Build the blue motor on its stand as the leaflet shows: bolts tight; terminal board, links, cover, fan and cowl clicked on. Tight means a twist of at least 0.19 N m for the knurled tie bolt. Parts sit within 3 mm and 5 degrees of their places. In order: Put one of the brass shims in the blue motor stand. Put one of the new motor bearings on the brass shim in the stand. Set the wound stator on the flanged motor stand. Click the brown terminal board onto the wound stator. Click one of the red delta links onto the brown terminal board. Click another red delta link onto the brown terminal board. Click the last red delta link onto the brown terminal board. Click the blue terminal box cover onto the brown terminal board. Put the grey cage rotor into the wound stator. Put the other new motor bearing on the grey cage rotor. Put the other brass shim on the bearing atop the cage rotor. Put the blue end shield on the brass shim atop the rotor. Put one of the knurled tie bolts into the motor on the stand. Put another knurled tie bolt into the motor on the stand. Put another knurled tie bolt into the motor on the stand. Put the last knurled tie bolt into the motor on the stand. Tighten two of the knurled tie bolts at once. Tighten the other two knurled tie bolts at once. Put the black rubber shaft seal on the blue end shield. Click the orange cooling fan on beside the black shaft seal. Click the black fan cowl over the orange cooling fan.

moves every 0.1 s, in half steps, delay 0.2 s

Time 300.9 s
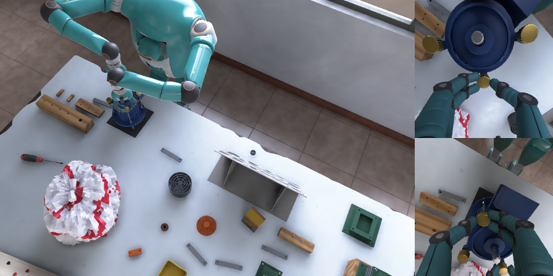C562 R406828490500600500600500493017t500480645i512514646m488514646e342754527 L417829456501600499600500506017t500519645i512485646m488485646e490775444

R498500501499412498500 L500500500500412500500
R498500501500394500500i500503500m500505500 L498500501500394500500t500501500i500497500m500497500
R500500500500390500500i500503500e499508498 L500500500502390499500i500498500m500497500
R502500499502390499500 L500500500503390501500i500498500
R500498500502390499500 L500500500500390500500e502490499
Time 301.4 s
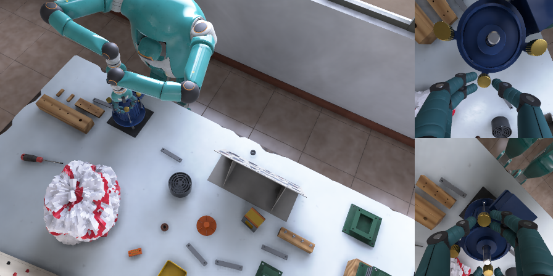C562 R405828490500600500593500537024t500477646i512519646m488518647e342757526 L417829456500600499587500549025t500523646i512480646m488481646e490775444

R500500500500390500500 L500500500500390500500
R500500500499390498500i500501501 L500498500500390500500
R500500500500390500500 L500498500500390500500
R500500500500390500500e500506500 L500500500502390499500
R503500501502390499500 L500500500502390499500
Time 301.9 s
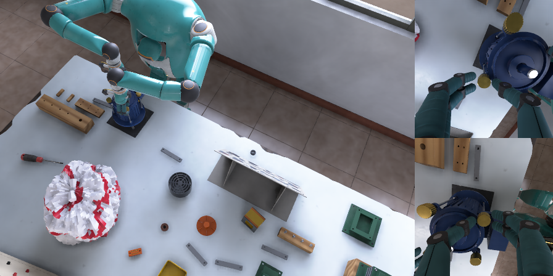C562 R406828490500600500515500599027t500477645i512521646m488522647e341760526 L417829456501600499502501600027t500523646i512478646m488479646e490774444

R500500500502390499500 L500500500500390500500
R500500500500390500500 L501502502500390500500
R500498500499390498500 L500500500500390500500
R500500500500388500500e498506501 L500498500500390500500
R500500500500390500500 L500500500502390499500
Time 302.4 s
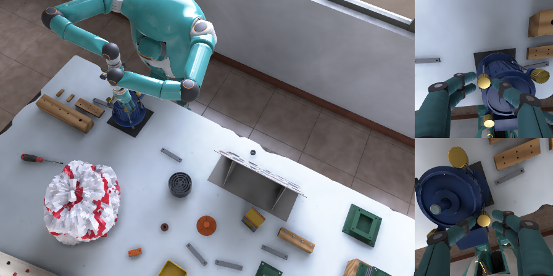C562 R406828490500600500422500563027t500477645i512522647m488522647e341763526 L417829456501600500415501552027t500523646i512478646m488479646e490773444

R500500500502390499500 L500500500502390499500
R500500500502390499500 L500502500502390499500
R500500500500390500500 L500498500500390500500
R500500500500390500500e497504499 L500498500500390500500
R500500500502390499500 L500500500500390500500e502490499
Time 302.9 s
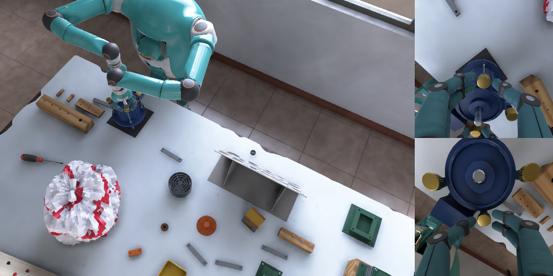C562 R406828490500600500407500464027t500477645i512522647m488522647e340766525 L417829456501600500412501453027t500523646i512478646m488479646e490772444

R500500500502390499500 L500500500502390499500
R500498500499390498500 L500496500500390500500
R500500500500390500500t500504500i500495500m500496500 L500500500500390500500t500495500i500504500m500503500
R500500500500390500500t500505500i500494500m500495500 L500500500502390499500i500505500m500504500
R502500499502390499500t500505500i500494500 L500500500502388499500t500495500
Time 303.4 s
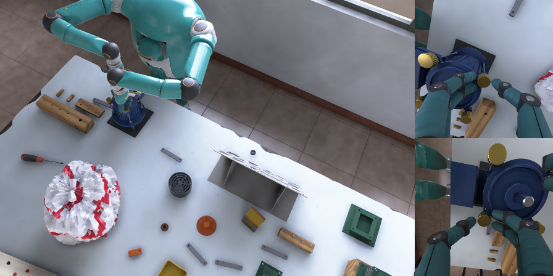C562 R406828490500600500484500401027t500477645i512522647m488522647e340768525 L417829456500600500497500400027t500523646i512478646m488479646e490770444

R500500500502390499500t500500499i500494500m500495500e500502500 L500500500502390499500t500500499i500505500m500504500
R499500498500398500500t500501499i500498499m500498500 L500500500500398500500t500501499i500505500m500504500
R499500498500436500500t500506498i500496498m500497499 L500500500500436500500
R500500500500476500500t500514495i500492496m500494497 Lt500498500i500501500m500499500
Rt500517494i500490496m500491496 L500500500500496500500t500492498i500503498m500503499
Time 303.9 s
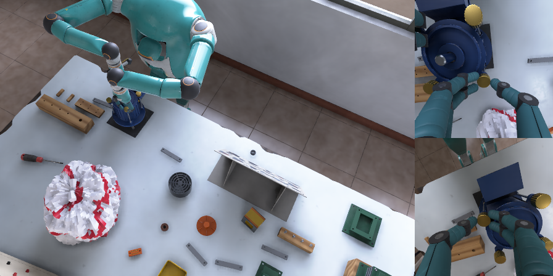C562 R406828490500600500575500434019t500479645i512515647m488516647e340770525 L417829456500600500583500445020t500521645i512484647m488483646e490769445

Rt500513495i500493497m500493497 Lt500486496i500507497m500507498
Ri500492497m500492497 Lt500484494i500510496m500510497
R502498499500508500500t500515494i500490496m500490496 L499500498500508500500t500489496i500508497m500507498
R502498499500548500500t500517493i500489496m500489496 L499500498500548500500t500488495i500509496m500508497
R502498499500588500500 L498500501500588500500t500486494i500511496m500509496
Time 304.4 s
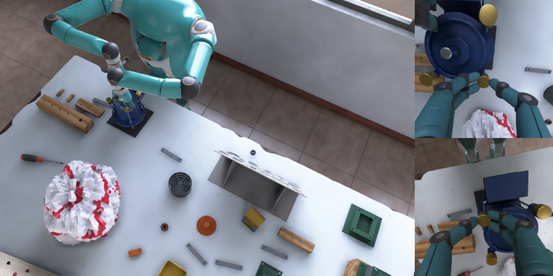C562 R405828490500600500582500443016t500482645i512514646m488515646e340771525 L417829456500600500589499454016t500518645i512485646m488485646e491769444

R502498499500606500500 L498500501498606501500t500484493i500512495m500510495
R502498499498610501500e501486502 L498500501499610503500m500510496
R502498499498612501500 L498500501500612500500
R502498499498612501500 L498500501500612500500i500511496
R501498497499612498500 L498500501500612500500
